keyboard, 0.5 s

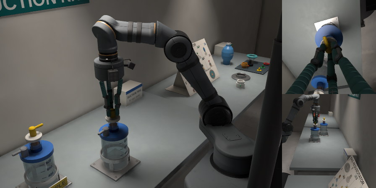R -113 497 915, 0 100 0, 98 0 -21, 20. Camera 740, -1 42 91, 100 2 0

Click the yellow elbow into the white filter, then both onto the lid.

> a2 r2 e3 x20
